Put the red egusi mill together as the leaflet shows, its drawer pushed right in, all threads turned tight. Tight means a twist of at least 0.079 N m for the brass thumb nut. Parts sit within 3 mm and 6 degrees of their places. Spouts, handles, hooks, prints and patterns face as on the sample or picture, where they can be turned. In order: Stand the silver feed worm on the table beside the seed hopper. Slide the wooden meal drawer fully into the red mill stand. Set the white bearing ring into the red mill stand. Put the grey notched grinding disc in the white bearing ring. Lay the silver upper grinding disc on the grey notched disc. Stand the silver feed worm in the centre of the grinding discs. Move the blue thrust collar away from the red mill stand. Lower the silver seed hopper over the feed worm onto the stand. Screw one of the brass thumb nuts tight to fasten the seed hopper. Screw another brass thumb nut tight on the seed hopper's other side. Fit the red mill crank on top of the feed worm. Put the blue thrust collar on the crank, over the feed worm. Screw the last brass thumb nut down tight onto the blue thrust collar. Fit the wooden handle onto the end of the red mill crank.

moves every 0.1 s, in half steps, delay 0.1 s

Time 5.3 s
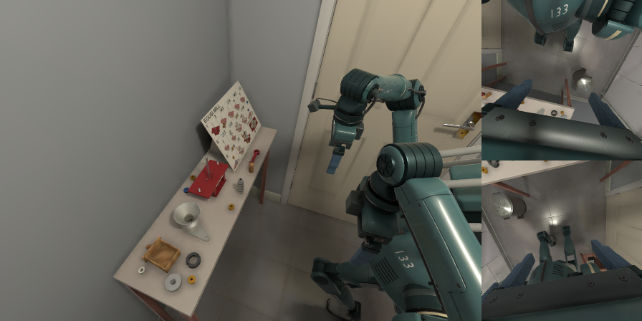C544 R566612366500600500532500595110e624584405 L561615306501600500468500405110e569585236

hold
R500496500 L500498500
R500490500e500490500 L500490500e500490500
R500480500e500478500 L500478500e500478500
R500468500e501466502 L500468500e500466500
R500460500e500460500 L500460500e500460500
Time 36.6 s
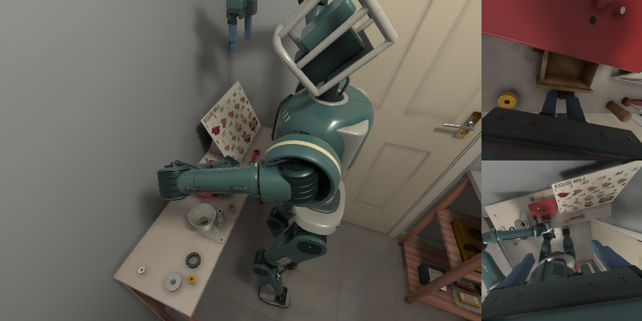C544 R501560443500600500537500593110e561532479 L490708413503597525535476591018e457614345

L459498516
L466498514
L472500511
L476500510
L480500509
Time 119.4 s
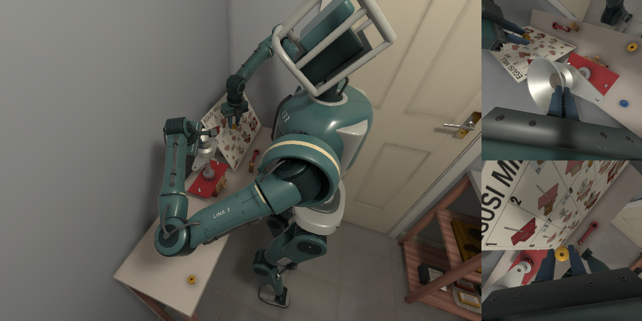C544 R492654464493599512588500548026e544572507 L462642414513579560483561423004e463626313

hold
hold
L500496498504500499500
hold
hold
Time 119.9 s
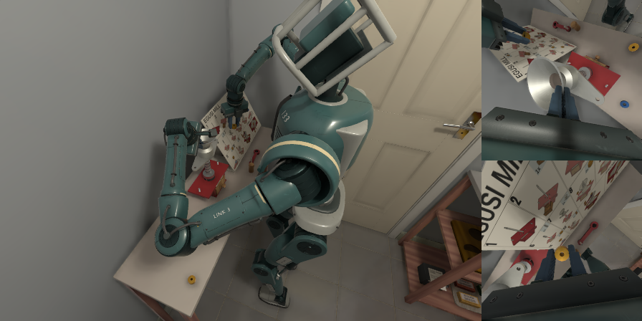C544 R492654464493599512588500548026e544572507 L462642414513579560484561423004e463627313

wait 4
L502496501
hold
hold
hold
L496500501504504499500
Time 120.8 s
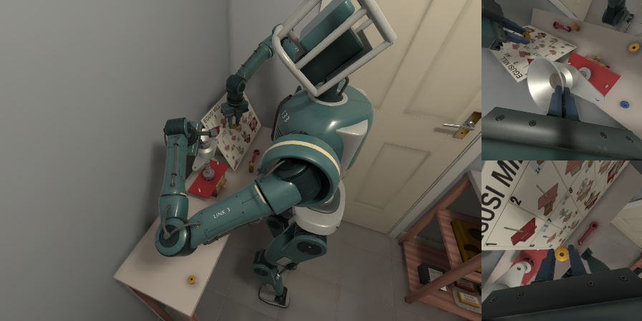C544 R492654464493599512588500548026e544572507 L462642415513579560484561423004e463627313

L494508501504506499500
L496518501
L500524500
L500530500
L500538500
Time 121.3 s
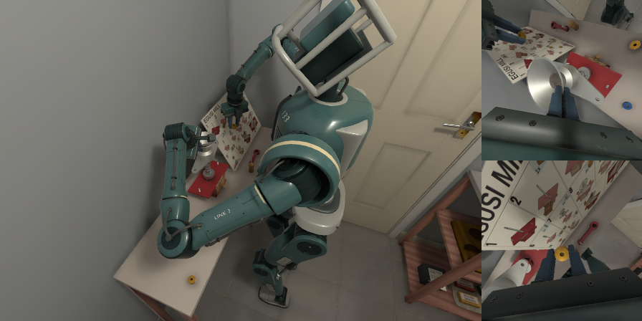C544 R492654464493599512588500548026e544572507 L461647415514578560482562424004e464629312

L501556498
L500568498e516520488
L502568500
L500558500
L502544500
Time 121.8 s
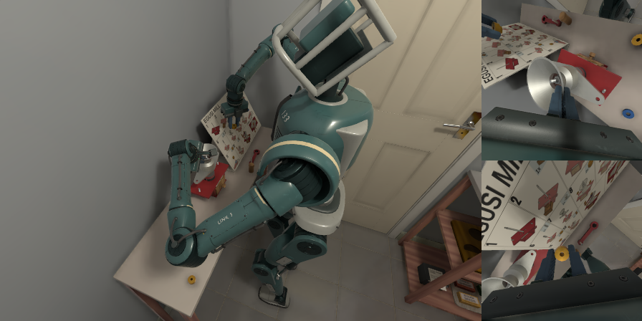C544 R492654464493599512588500548026e544572507 L461664415514578561483562424004e468634310

L502526500
L502510500
hold
L500496500
hold
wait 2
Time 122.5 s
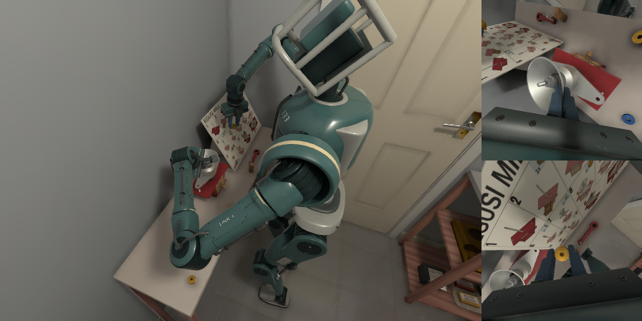C544 R492654464493599512588500548026e544572507 L461670415514578560482562424004e470637310

hold
L500504498
L500512498503500497500
L501518498
L501518498
L500518500
L500524498
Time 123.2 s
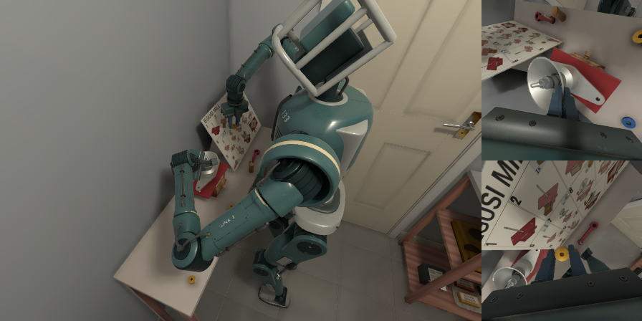C544 R492654464493599512588500548026e544572507 L461673415515578561483563424004e471639309

L500530498
L499534494
L498532490
hold
hold
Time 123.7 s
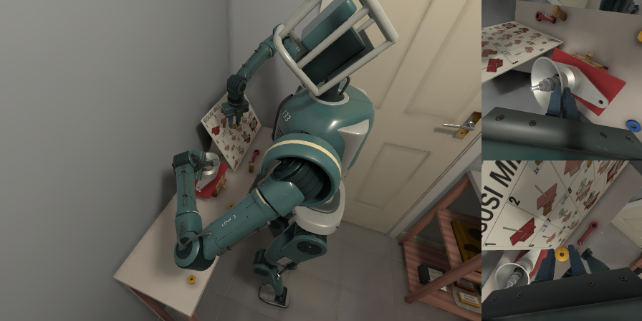C544 R492654464493599512588501548026e544572507 L461675416515577562482564425006e472640310

L495522487
L495514487
L495504487
L497498488
L499492494
L500488498
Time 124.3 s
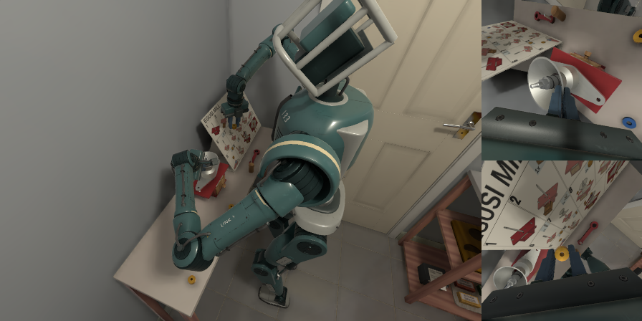C544 R492654464493599512588500548026e544572507 L461674415515578561483562424004e471639309

hold
hold
hold
hold
hold
L500502502
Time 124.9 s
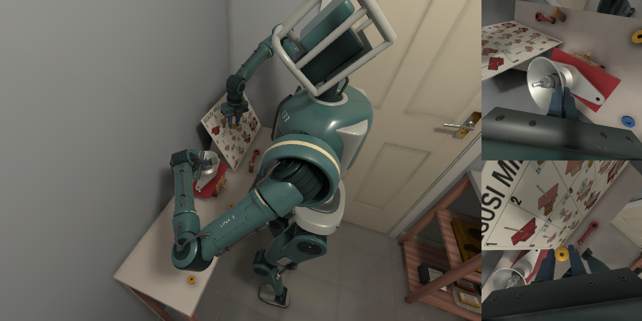C544 R492654464493599512588500548026e544572507 L461673415515578561483563424004e471639309

L500512502502498500500
L500518500
L501524498502500500500
L501532498
L500538498
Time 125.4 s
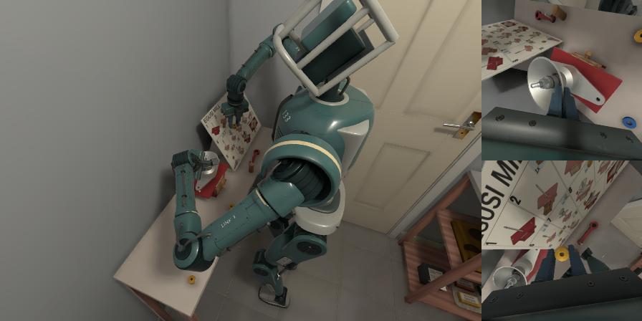C544 R492654464493599512588501548026e544572507 L461673415514577562483563424004e471639309

hold
hold
L501538498
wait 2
L501532498
L501526498
L501518498
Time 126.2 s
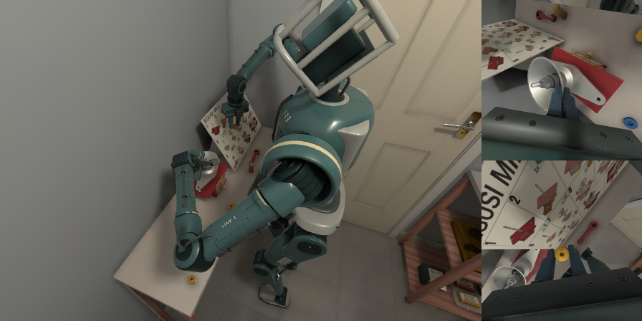C544 R492654464493599512588501548026e544572507 L461674415513577562483564425004e472639309

L501510498
L501502498
L501494498
L502486500
L500480502
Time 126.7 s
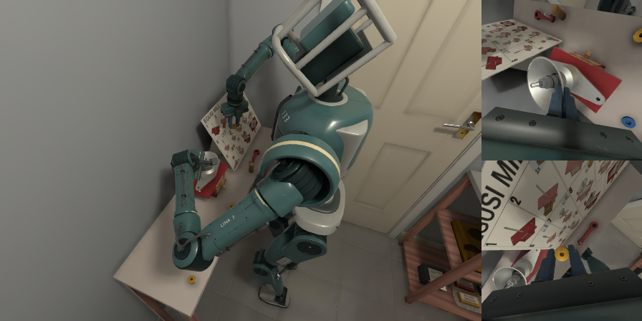C544 R492654464493599512588500548026e544572507 L461674415514578560483562423004e471639310

hold
hold
hold
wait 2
L501502498502500501500
L501510498502498501500
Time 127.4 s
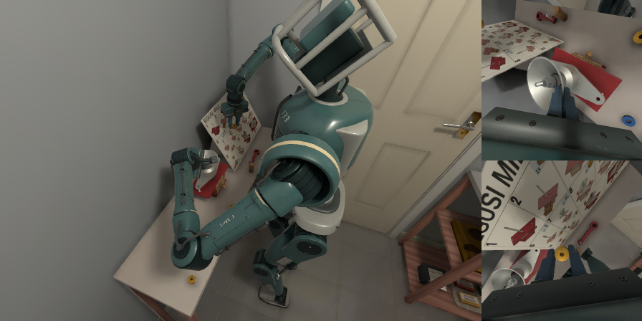C544 R492654464493599512588500548026e544572507 L461672415514578561483562424004e471638310

L501514498
L501516498
L500516500
L500516500
L500512500
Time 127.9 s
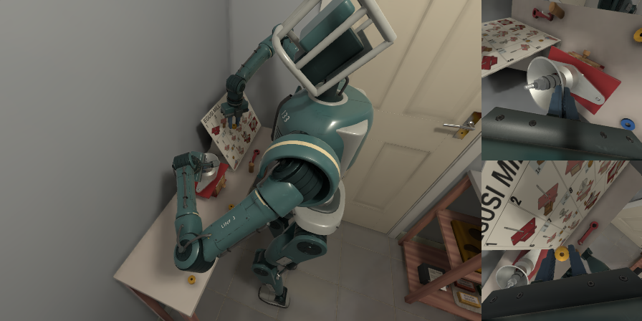C544 R492654464493599512588500548026e544572507 L461676415513578561484562424004e472640309

L500510500
L500504500
hold
hold
L500506500
L500510500
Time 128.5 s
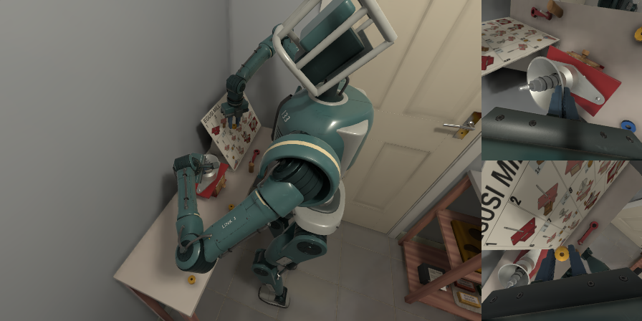C544 R492654464493599512588501548026e544572507 L461678415513578561483562424004e473641309

L500510500502500500500
hold
hold
R491490490 L498514500500500498512
R484482475500502500500 L498512499
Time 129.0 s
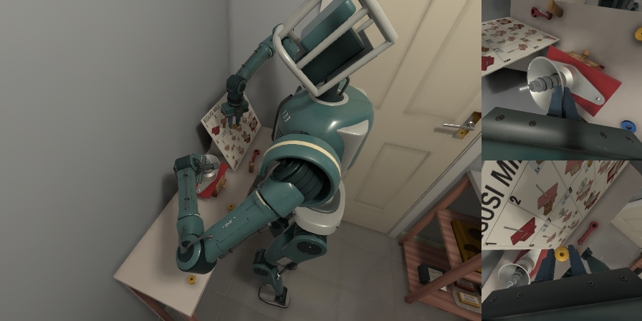C544 R492654464493599512588500548026e544572507 L461678415512578561483563424005e473641309

R471482456500504500500 L498494490
R460484436500504500500 L496474476500500500500
R452490421500506500500 L491464453496500501500e497468462
R448496414500506500500 L483462430492500502500e499458447
R446500412499506502500 L476478407486500503500e509456436
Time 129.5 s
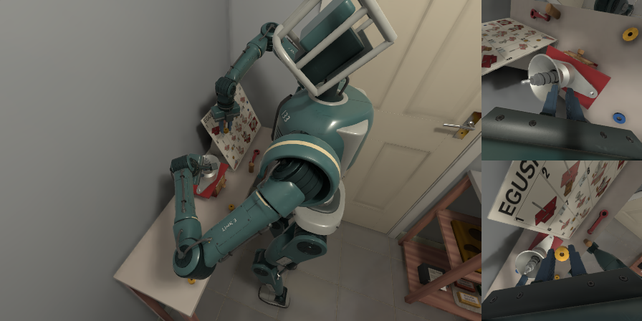C544 R482650448494599512590500544026e530569498 L459674408512579560483561423016e473638305

R447504410499508502500 L477492396482502502500
R448508414500508500500e436506421 L477500395478500503500
R446512414500508500500e439514418 L474504391476500504500
R446514414498508500500e445520419 L473506389474502504500
R448520414499508502500 L474506391474502504500
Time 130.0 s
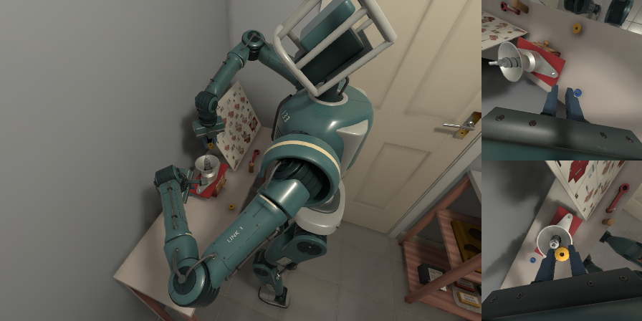C544 R467652424495599512593500537026e511570476 L453672379510589544481545413016e477626288

R449528418500506502500 L474506393472500505500
R453540425500506500500 L474506393473500507500
R466562444 L472506392473500507500
R477582466500502502500e481552453 L474508391474500504500
R488590486e487552470 L474508393474502504500
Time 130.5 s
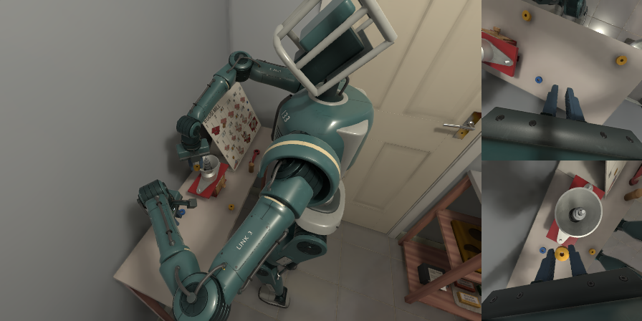C544 R455664404496599513595500532026e500582455 L445674349505598520479521405016e484616277

R497590497e491550481 L472508394476502504500
R500572502e493546489 L474508399480500503500
R500552502e498540500 L476510407483500504500
R500528502e499530506 L481508430488500503500
R500514502e499522506 L487508454494500501500
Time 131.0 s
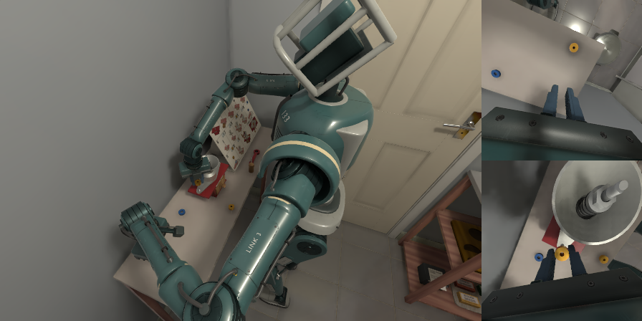C544 R454683403495599513595500532026e497595449 L438676322501600502478502403016e490609270

L493504479
R500502500
hold
hold
L500500500
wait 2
R500506500500502500500
R500514498
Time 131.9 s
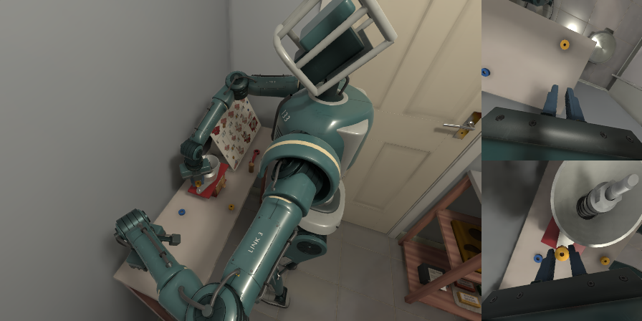C544 R454685403495599513595500532026e497598450 L437677318501600500478500403016e492608269

R500520498
R500520500
R500520500
R500518500e500522498
R500516500e500526502
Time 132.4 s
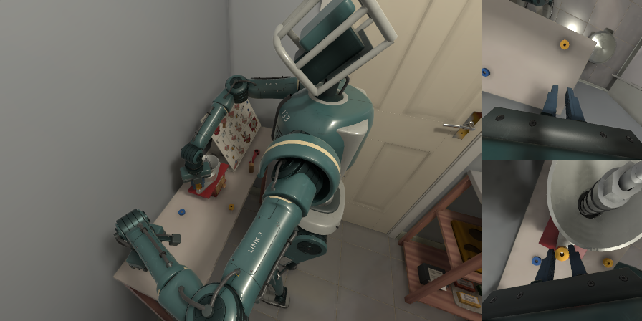C544 R454690403496599513595500531026e497601449 L437677318501600500478500403016e492608269

R500514500e503518505
Re500512500
hold
hold
hold
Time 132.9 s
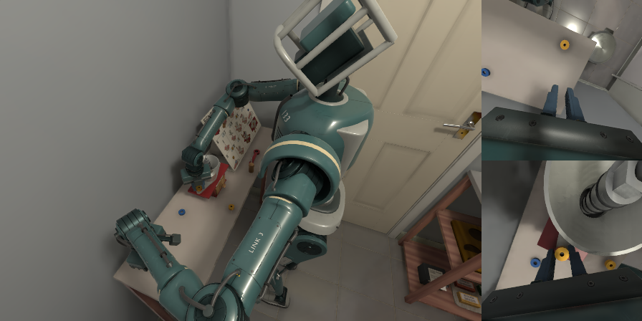C544 R454692403495599513595500531026e498605450 L437677318501600500478500403016e492608269

R500506500500500500510
R500506500500500500504
R502506500
R508502492
R513500487
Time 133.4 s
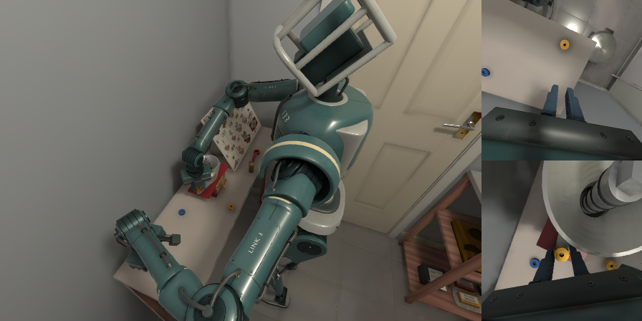C544 R455693403496599513595500531030e498606449 L437677318501600500478500403016e492608269

R504500507
R495500530
R487500530
R487500507
R496498476
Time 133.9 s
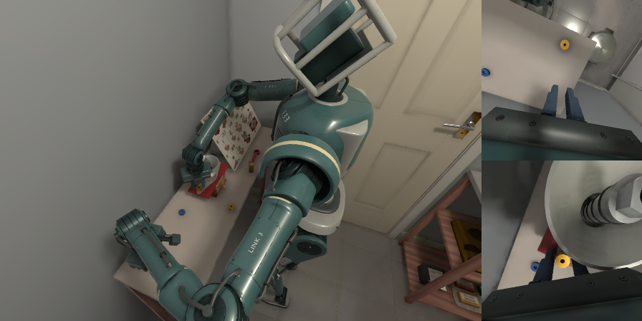C544 R453693406495599513595500531030e498606452 L437677318501600500478500403016e492608269

R509500461
R515500470
R513498495e498490500
R504500524e500490518
R491500541e502492526
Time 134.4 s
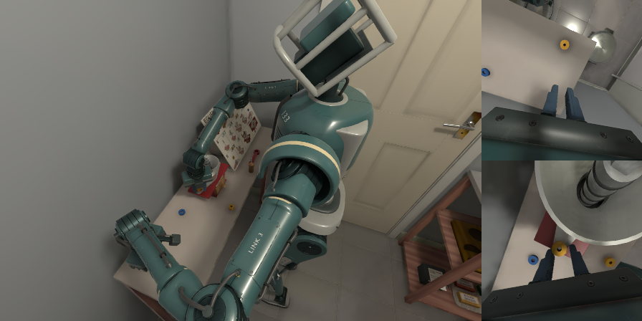C544 R455693401495599513595501531031e497606448 L437677318501600500478500403016e492608269

R487500532
R487500505
R496500476
R509500459
R515500470
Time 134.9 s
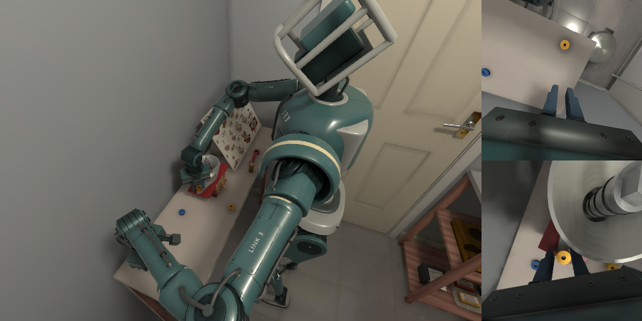C544 R454693403496599513595500531031e498606449 L437677318501600500478500403016e492608269

R513500495
R502500526
R491500541
R487500530
R487500505
